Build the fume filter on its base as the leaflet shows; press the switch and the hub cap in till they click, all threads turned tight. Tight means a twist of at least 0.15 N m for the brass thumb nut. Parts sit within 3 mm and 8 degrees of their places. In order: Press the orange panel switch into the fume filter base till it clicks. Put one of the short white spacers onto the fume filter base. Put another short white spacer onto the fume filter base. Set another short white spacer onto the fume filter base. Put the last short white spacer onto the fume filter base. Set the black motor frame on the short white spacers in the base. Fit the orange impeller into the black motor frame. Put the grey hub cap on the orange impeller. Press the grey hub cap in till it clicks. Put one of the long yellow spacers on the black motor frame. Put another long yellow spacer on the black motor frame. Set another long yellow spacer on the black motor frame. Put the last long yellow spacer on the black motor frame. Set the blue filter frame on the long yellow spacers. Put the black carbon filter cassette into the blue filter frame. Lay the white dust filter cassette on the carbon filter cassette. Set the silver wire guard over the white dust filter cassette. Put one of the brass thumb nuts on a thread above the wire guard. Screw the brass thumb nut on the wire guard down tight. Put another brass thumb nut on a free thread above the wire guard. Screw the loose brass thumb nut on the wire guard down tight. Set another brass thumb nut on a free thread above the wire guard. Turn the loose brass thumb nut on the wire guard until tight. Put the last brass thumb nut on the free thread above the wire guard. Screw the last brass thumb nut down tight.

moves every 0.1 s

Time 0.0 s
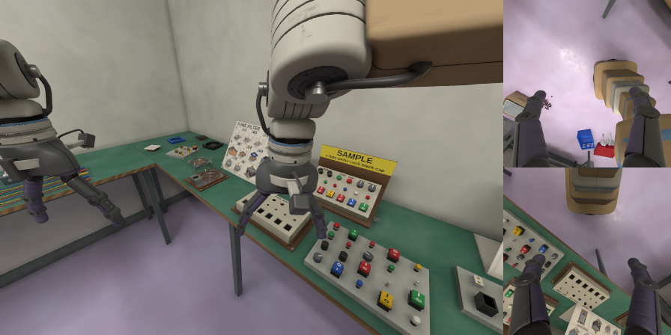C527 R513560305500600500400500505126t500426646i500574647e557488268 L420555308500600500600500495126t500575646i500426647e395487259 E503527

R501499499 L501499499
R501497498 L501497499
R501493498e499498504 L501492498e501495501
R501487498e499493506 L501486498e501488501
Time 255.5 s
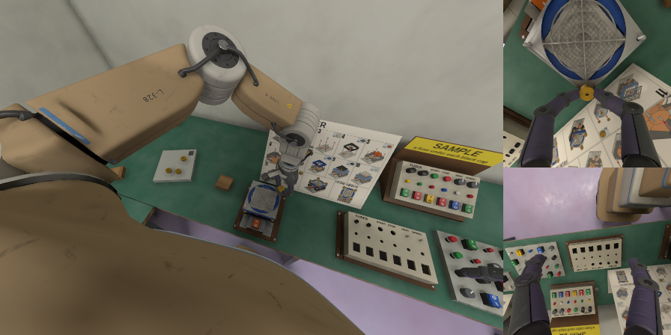C554 R609583246500600500412500547126t500426646i500574647e626503196 L527636323500600500457500590017t500517646i500483646e483533325 E528555

L499498500500562500500e502499498
L499499500500563500500e502501499
L498498500500563500500e501500499
L498498499500564500500e501500500
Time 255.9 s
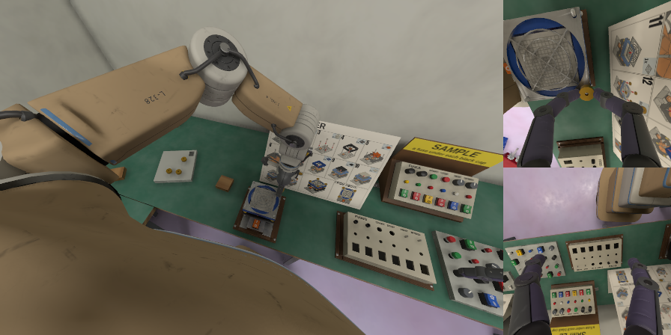C554 R609584246500600500412500547126t500426646i500574647e627503196 L527637324500600500552500585017t500517646i500483646e483534325 E528555

L499499499500564500500e502501500
L499499500500564500500e502501499
L498498500500563500500e501500498
L498499500500564500500e501501499
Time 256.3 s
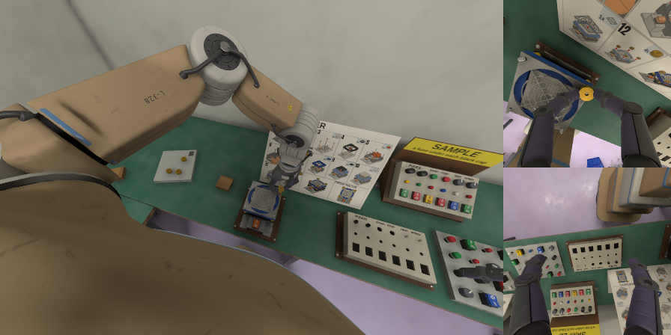C554 R609584246500600500412500547126t500426646i500574647e627503196 L527637323500600500599500512017t500517646i500483646e483533325 E528555

L498499500500563500500e501501500
L498498500500562500500e501500500
L498499500500562500500e501502500
L499499500500563500500e502502500
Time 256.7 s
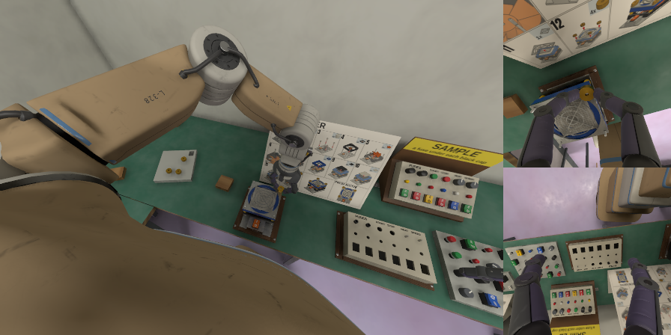C554 R609584246500600500412500547126t500426646i500574647e627503196 L527637323500600500579500439017t500517646i500483646e483533325 E528555

L499499500500564500500t500487495i500518493e503499499
L499499500500563500500t500496499i500507498
L499499500500560500500t500501500i500499500
L498499500500539500500t500503500i500497500
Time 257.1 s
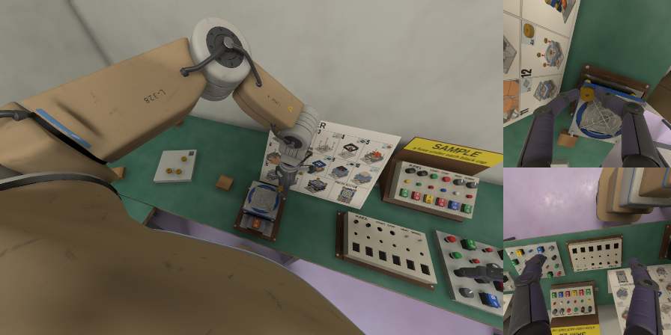C554 R609583246500600500412500547126t500426646i500574647e627503196 L527637324500600500503500400019t500518646i500482646e484530324 E528555

L498499499t500504500i500495500
Lt500506499i500494500
Li500496500
L498498500500496500500t500502500
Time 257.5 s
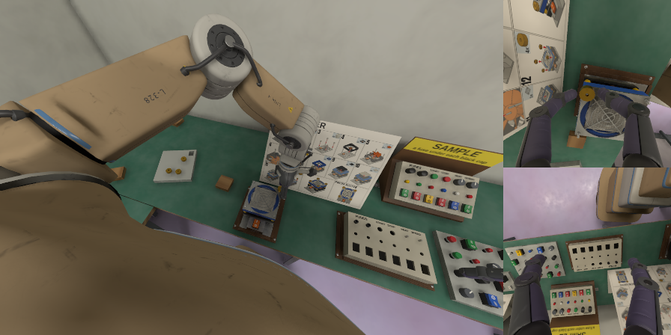C554 R609583246500600500412500547126t500426646i500574647e626503196 L527637323500600501489500401031t500524646i500477646e485530323 E528555

L498498500500475500500
L499499499500452500500
L499499499500440500500
L498498499500438500500
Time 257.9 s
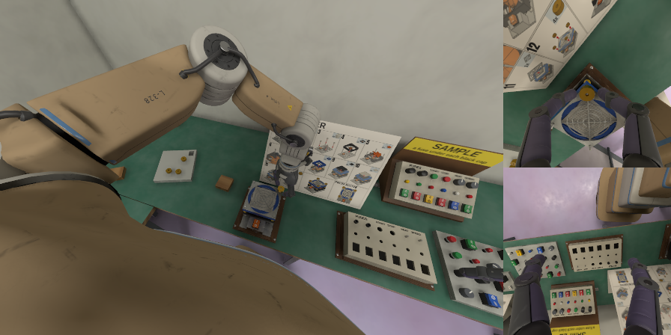C554 R609583246500600500412500547126t500426646i500574647e626503196 L527637324499600500553500415032t500525646i500476646e483533325 E528555

L498498499500437499500
L498499499500437500500
L499499500501436500500
L499499500501437500500
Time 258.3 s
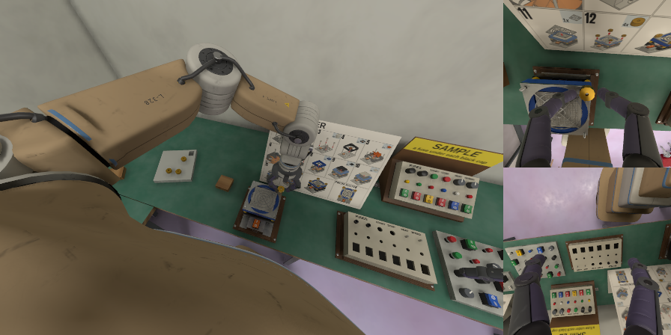C554 R609583246500600500412500547126t500426646i500574647e627503196 L527636323500600500599500488032t500525646i500476646e480539326 E528555

L498499499500436500500
L498499499500436500500e499510500
L498499499500438500500e501503499
L499498499501438500500e503501498
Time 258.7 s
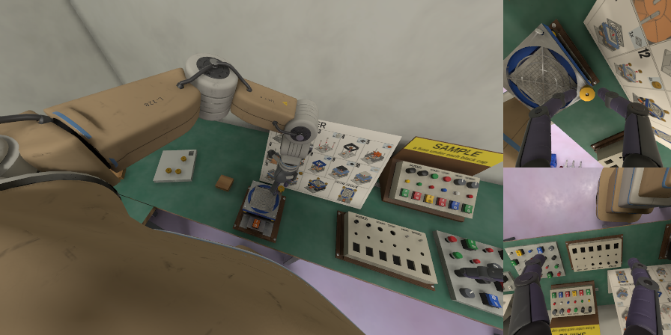C554 R609583245500600500412500547126t500426646i500574647e627503196 L527636323500600500578500563032t500525646i500476646e479543327 E528555

L499498499501437500500e502500498
L499499499500437500500e503500498
L498498499500438500500e502498499
L498498500500437500500e502500499
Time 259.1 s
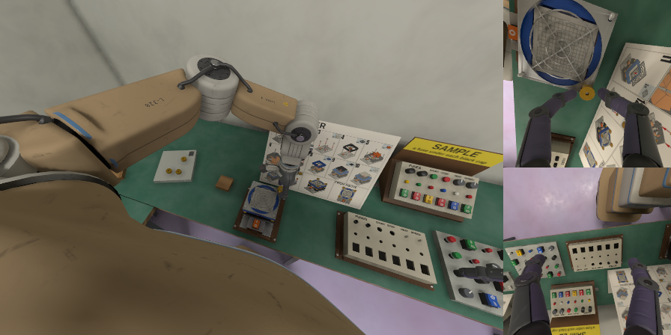C554 R609584246500600500412500547126t500426646i500574647e627503196 L527636323499600500489500599032t500525646i500476646e479543327 E528555

L498499500501437500500e500501499
L499499500501437499500e502498499
L499499499500436499500
L499498499500436499500e500501500
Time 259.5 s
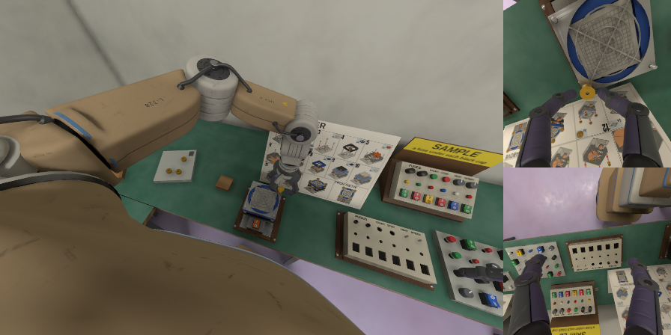C554 R609584246500600500412500547126t500426646i500574647e627503196 L527637323500600500416500554032t500525646i500476646e479543327 E528555

L498499499500437500500e501500499
L498499499500436500500e504499498
L499498499500437500500e501500498
L498499500500437500500t500495500i500504500e500501499
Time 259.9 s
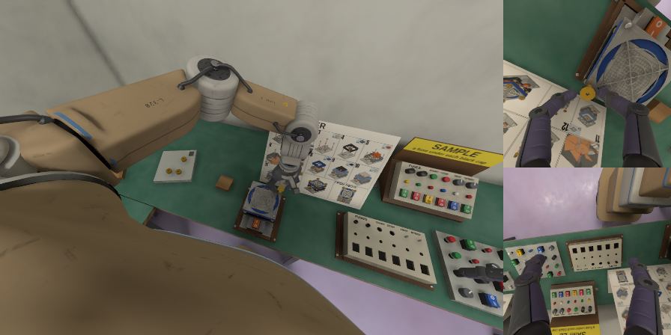C554 R609584246500600500412500547126t500426646i500574647e627503196 L527637323499600500406499467032t500524646i500476646e479543327 E528555

L498499499500436500500e501504499
L498498500500441499500t500495500i500504500
L498499499500462500500t500495500i500504500
L498500500500484500500t500497500i500504500
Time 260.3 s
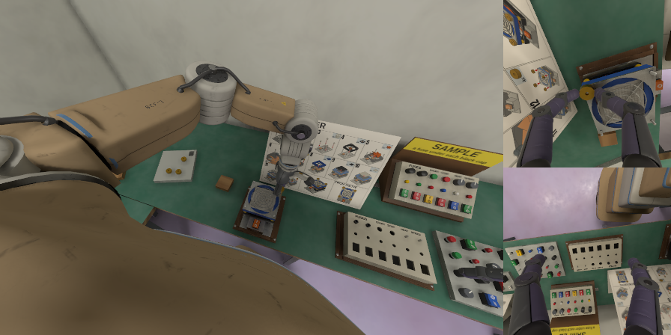C554 R609584246500600500412500547126t500426646i500574647e627503196 L527637323499600500447499415021t500519646i500481646e478546327 E528555

Lt500501500i500504501
Lt500493497i500508497
L499499499500505500500t500486494i500517493
L499499499500525500500t500480492i500523489
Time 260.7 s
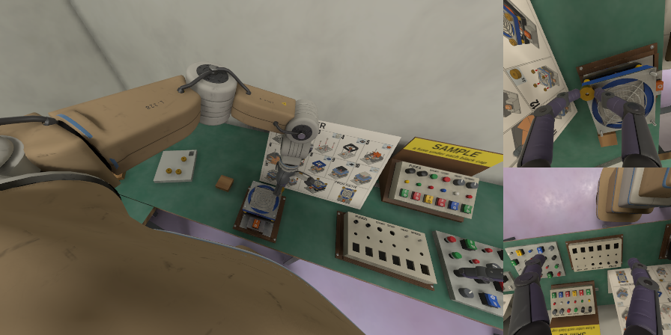C554 R609584246500600500412500547126t500426646i500574647e627503196 L527637323499600500445499416019t500518646i500483646e478546327 E528555

L499498499500548500500e505488498
L499498499500560499500i500523490
L499498500500563499500
L499498500500562500500
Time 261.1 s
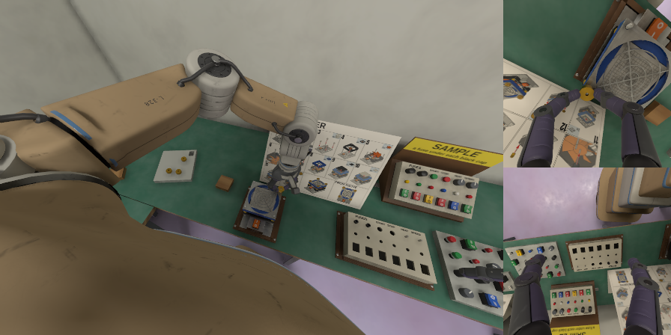C554 R609584246500600500412500547126t500426646i500574647e627503196 L527637323500600500403500477017t500517646i500483646e480541327 E528555

L499498500500562500500e509484496
L499498499500562500500
L499498499500564500500
L499498499500563500500
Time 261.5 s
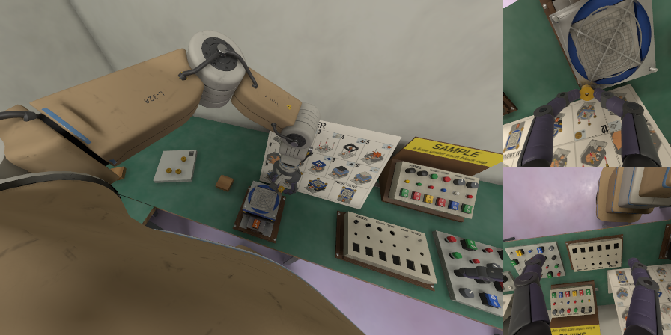C554 R609583246500600500412500547126t500426646i500574647e627503196 L527637323500600500428500569017t500517646i500483646e482535325 E528555

L499498500500563500500e505493497
L499498499500563500500e502500499
L499498499500562500500e501502500
L499498499500562500500e502501500
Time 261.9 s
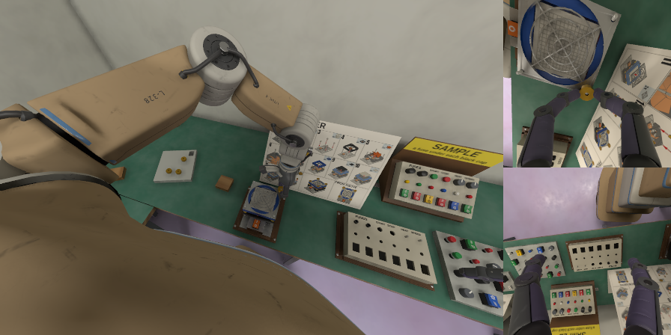C554 R609583245500600500412500547126t500426646i500574647e627503196 L527637323500600500507500600017t500517646i500483646e483533325 E528555

L498498499500563500500e501501500
L498499499500563500500e501501500
L498499499500563500500e501501499
L498498499500563500500e501500499
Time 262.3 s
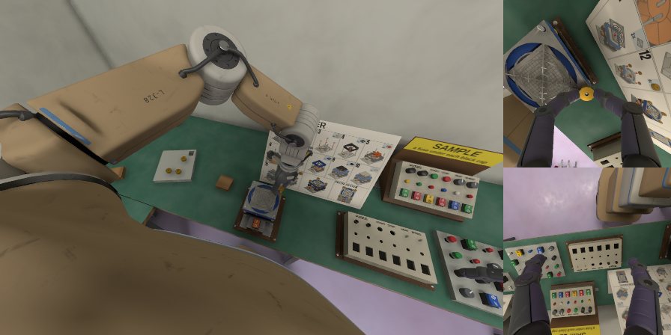C554 R609583245500600500412500547126t500426646i500574647e627503196 L527636323500600500575500566017t500517646i500483646e483533325 E528555

L498498500500563500500e502499500
L498499500500564500500e502500499
L498499500500563500500e501502499
L498499499500563500500t500486494i500520491e501502499
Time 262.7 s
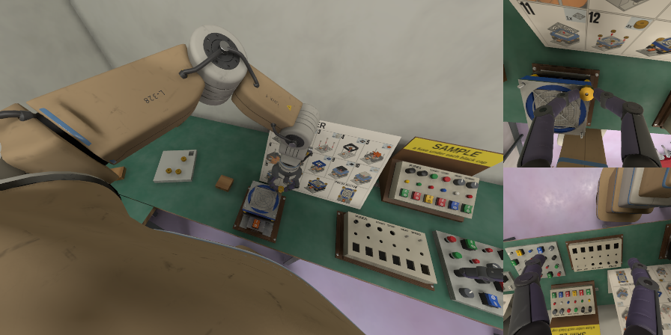C554 R609583246500600500412500547126t500426646i500574647e626503196 L527637323500600500598500482017t500517646i500483646e483533325 E528555

L498498499500563500500t500491497i500513495e501501499
L498498500500563500500t500493497i500510496e501501500
L498499500500563500500t500494498i500508497e501502500
L498499500500563500500t500498499i500503499
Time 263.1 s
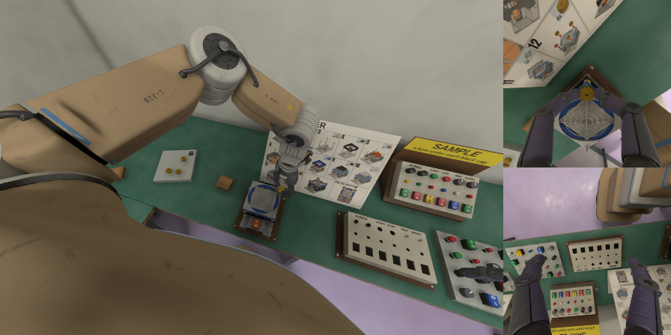C554 R609583246500600500412500547126t500426646i500574647e626503196 L527637323500600500539500408019t500518646i500482646e483533325 E528555

L498499500500559500500t500501500i500499500
L499499500500538500500t500502500i500498500
L498499499500515500500t500504500i500496500
Lt500505499i500495500
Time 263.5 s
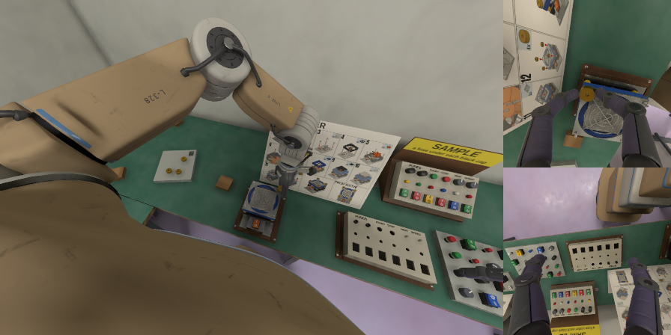C554 R609584246500600500412500547126t500426646i500574647e627503196 L527637323500600500494500400026t500522646i500479646e484531323 E528555

Lt500504500
L499498500500496500500i500498500
L499498500500476500500
L499498499500455500500
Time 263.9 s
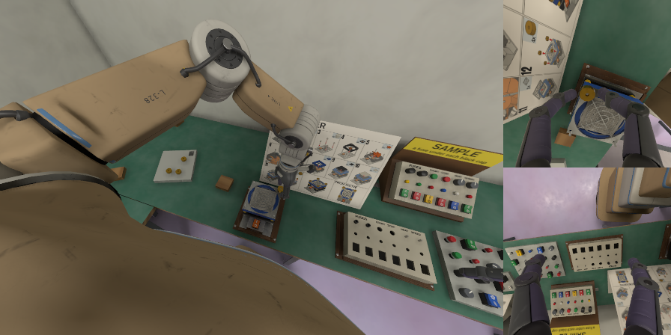C554 R609584246500600500412500547126t500426646i500574647e627503196 L527637324499600500516500401032t500525646i500476646e484531324 E528555

L498499499500443499500
L498499500500441500500
L498498500500440500500
L499498499500441500500
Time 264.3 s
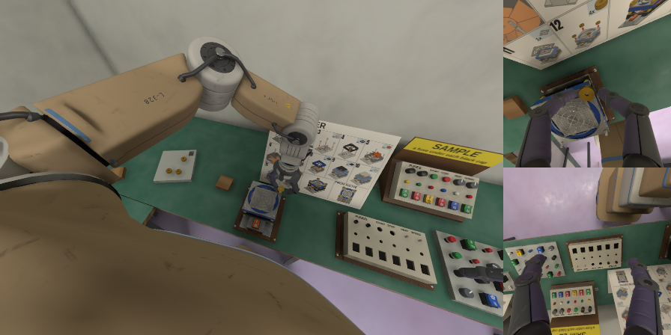C554 R609584246500600500412500547126t500426646i500574647e627503196 L527637324500600500578500438032t500525646i500476646e481537326 E528555

L499499499501441500500
L499499499501440500500
L498499499500439500500
L498499499500440500500e499509500
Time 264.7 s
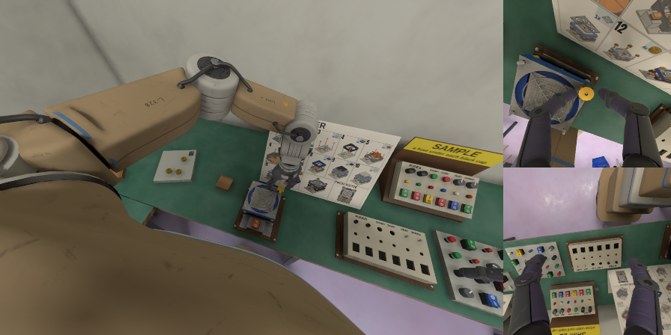C554 R609584246500600500412500547126t500426646i500574647e627503196 L527637324500600500598500518032t500525646i500476646e479543327 E528555

L498499499500442500500e501503499
L499498500501441500500t500495500i500504500e503500498
L499498500501440500500e503499498
L498499499500445500500t500495500i500504500e502500499
